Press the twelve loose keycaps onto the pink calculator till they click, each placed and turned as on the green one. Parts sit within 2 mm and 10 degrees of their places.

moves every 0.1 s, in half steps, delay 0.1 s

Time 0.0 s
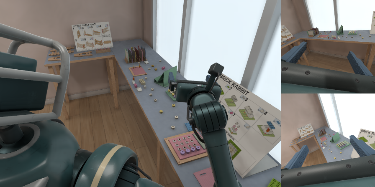C533 R538571379504507600599509496110e553635299 L359616440571507570563537432110e334662348

hold
B502501500
B506502501
B511504501
B516506501
B522509502
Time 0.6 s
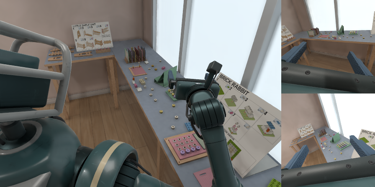C533 R537570385503507600599509496110e553635304 L359616446571507570563538432110e334662352

B528511503
B533513503
B537514503
B541516504
B546518505
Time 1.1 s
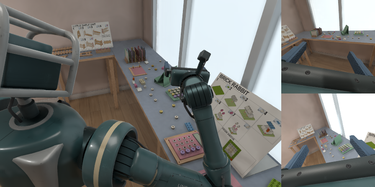C533 R536571409502507600600509497110e552635325 L357616467570507571564538433110e333662371

B550519505
B554521505
B556522505
B559523506
B562524506
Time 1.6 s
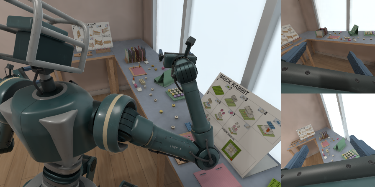C533 R533570445500507600600509499110e552635361 L353616499568507573566538434110e332662402

B564525506
B565525506
B566526506
B567526506
B567526507
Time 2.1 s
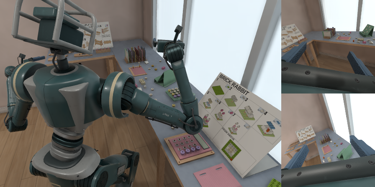C533 R530571483498507600600509501110e550635403 L348616533567508574567537436110e329662439

B566526507
B566526506
B565526506
B563525506
B561524506
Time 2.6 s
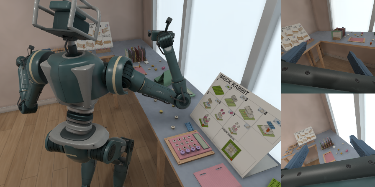C533 R525571524495507600599509504110e546635445 L342616570565508576568537437110e325662475

B558522506
B556521505
B553520505
B549519505
B544518504
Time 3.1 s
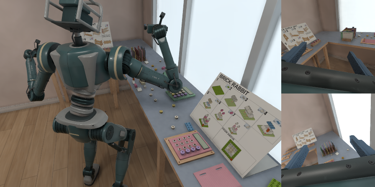C533 R520571559493507599599509506110e543635480 L336616601563508577570537439110e321662506

B540516503
B536514503
B531512503
B526510503
B520508502
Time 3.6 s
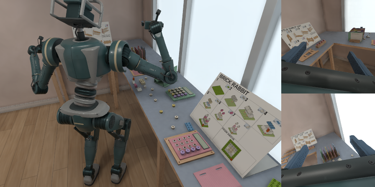C533 R516571582492507599599509507110e541635502 L332616621562508578571537440110e318662525

B515506502
B510504501
hold
hold
hold
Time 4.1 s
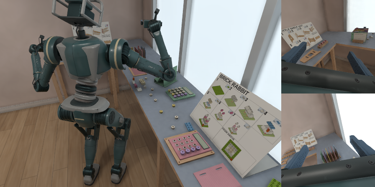C533 R516571585492507599599509508110e540635507 L331616625562507578571538440110e317662530

hold
hold
R496514510496500498460
R493530524492500498460
R488554545486498497460
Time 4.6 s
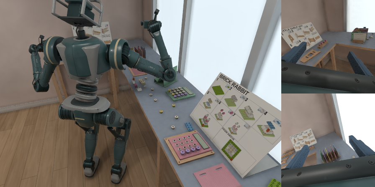C533 R515574588492510599599509507097e540635507 L331616625562507578571538440110e317662529

R485574561480498495460
R483586569474498493460
R481590571470498493460
R479592571470498493461e509476530
R479592571468496491500e502490550
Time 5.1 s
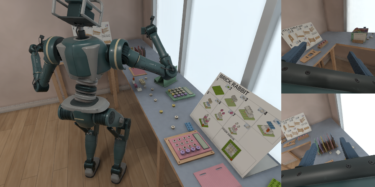C533 R509600608491538592600504508047e542630510 L331616625562507578571538440110e317662530

R481594571466496492500e491500568
R481592571466496492500
R479592569466494494500
R479592569466494494500
R479592569466492494500
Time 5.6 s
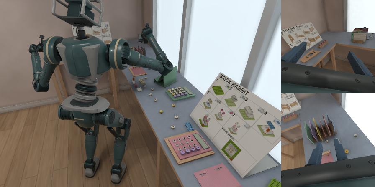C533 R503626628491566574599499513031e537632530 L331616625562508578571538440110e317662529

R479590569468492493500
R479592565468494493500
R481594561468494495500
R482596557470492495500
R486600549472492495500
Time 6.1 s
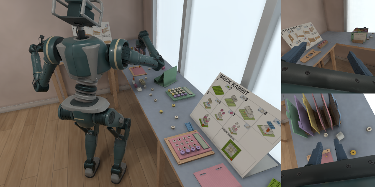C533 R497652644491586550598498521031e524632549 L331616625562508578571537440110e317662529

R490600534474494497500
R493594522478496499500
R496570510486496499500
R498542502494498498500
R500520500
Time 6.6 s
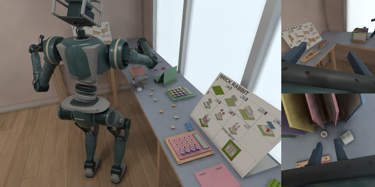C533 R496671648491593536597500525031e516634556 L331616625562507578571538440110e317662529

R500506500500500500500
hold
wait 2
R496500504
R490500510
R485506517
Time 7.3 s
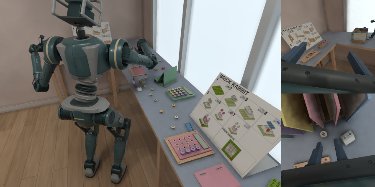C533 R495672649491593536597500525031e515634557 L331616625562507578571538440110e317662530

R485512521
R489518523
R491522520
R495518514
R496512508
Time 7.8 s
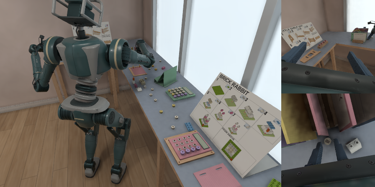C533 R491676654491593536597500525031e510633561 L331616625562507578571537440110e317662529

hold
R500502500
hold
hold
R500500500500500500482
hold
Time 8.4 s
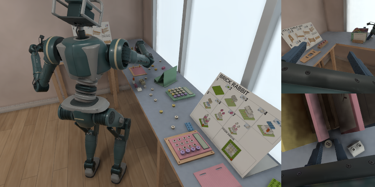C533 R491677655491593536597500525029e509633561 L331616625562507578571537440110e317662529

hold
hold
hold
hold
R498486494
R497468486500498498500e510500494
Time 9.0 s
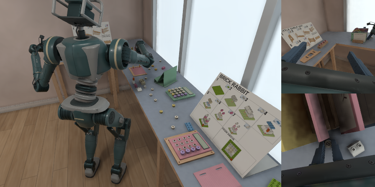C533 R491677654491593536597500525018e510633561 L331616625562507578571537440110e317662529

R499446470500488492500e521498487
R502432454499476486500
R507424438499468480500
R513422427499464476500
R517426423497462474500
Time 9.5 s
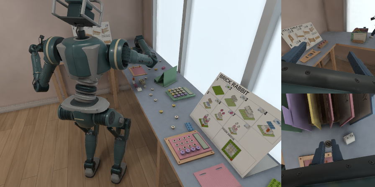C533 R492660643496593536589487543018e521630554 L331616625562507578571537440110e317662530

R520430419495460474500
R522430417495460474500
R522430419495460476500
R521436427493466478500e546442464
R517446437493472482500e544432464
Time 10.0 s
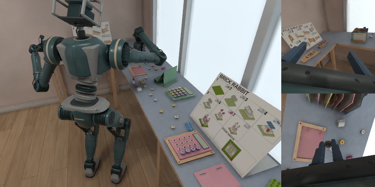C533 R498640621505594534563470572018e534619545 L331616625562507578571538440110e317662530

R512462453496482490500e531450471
R507478472498490494500e517472481
R503490488
hold
hold
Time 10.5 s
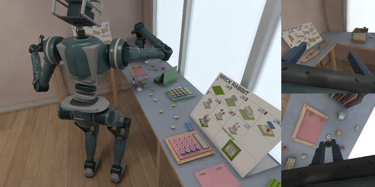C533 R501633612509594533551467579018e539611540 L331616625562507578571537440110e318662529

R500500500 B499500499
B496497491
B491492476
B484487460
B479484447
B475482438
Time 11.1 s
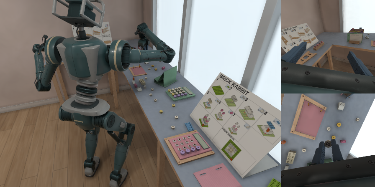C533 R516633594513594532560467573018e545611518 L349616626571507570563537432110e324662533

B473480434
B473480434
B475482439
B480485448
B485489462
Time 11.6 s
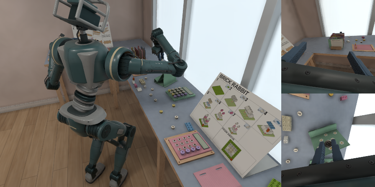C533 R538633554519594528575467558018e550612470 L382616622584507553547538420110e339662537

B492494478
B497497490
B497494488
B493487473
B489480456
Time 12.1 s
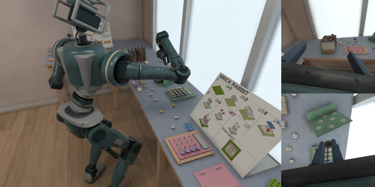C533 R546633536522594526580467551018e551611455 L397616619589507545539537416110e345662538

B485475444
B483472436
B482471433
B482472435
B484474443
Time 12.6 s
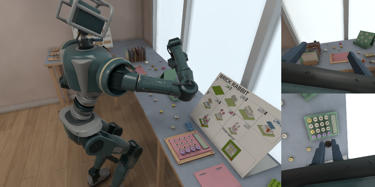C533 R563633488527594520590467530018e547612408 L438616603597508522518538409110e367662537

B488479454
B492486468
B496494485
hold
hold
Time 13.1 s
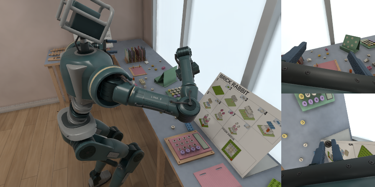C533 R566633466529594518592467521018e542612388 L453616594599507512509538408110e377662535

hold
hold
hold
R497508484498496502500
R494518462498490506500
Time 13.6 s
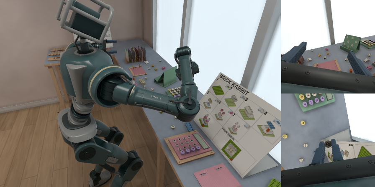C533 R565633465528594517592468522018e542612387 L453616594599507512509537408110e376662535

R491530434497480512500
R488540410495472518500
R483546397497464522500
R481548391499460524500
R483548391499458526500
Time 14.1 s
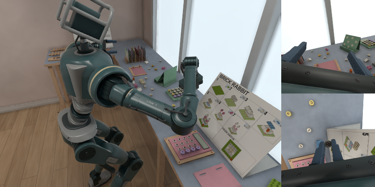C533 R563643444510598519587482545018e530610363 L453616594599507512509537408110e377662535

R483548391501456526500
R483548391505456524500
R483550393507458524500
R486556405507464522500
R489560422507470518500
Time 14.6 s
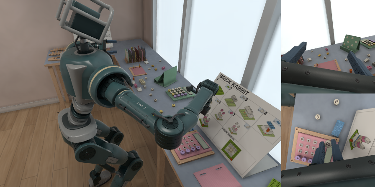C533 R558659411476595521563499578018e517602348 L453616594599507512509538408110e377662535

R492552452506478510500
R495538480504488506500
R498520494
R500508500
hold
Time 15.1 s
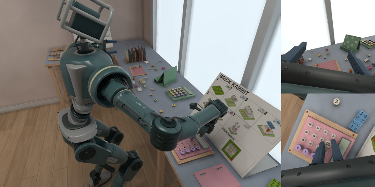C533 R557667404468592521554500584018e516602347 L453616594599507512509538408110e377662535

hold
hold
hold
R500498502
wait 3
R504510498500498500500
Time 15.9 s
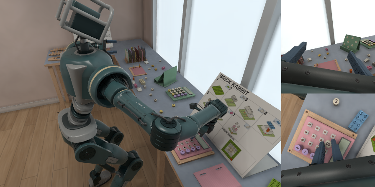C533 R557667405468593521554500584018e516602348 L453616594599507512509538408110e377662535

R506520496500494500500
R504520496
R502514498
R500510500
R500506500500500500510
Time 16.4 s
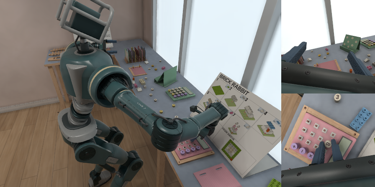C533 R558671404468593520552500585018e517604348 L453616594599507512509537408110e377662535

R500502500500500500506
hold
hold
R500500500
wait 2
R500494500
R498488500
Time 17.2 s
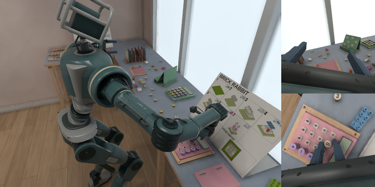C533 R558671404468592520552500585024e517604348 L453616594599507512509537408110e377662535

R494490504
R490494506
hold
hold
R500500500
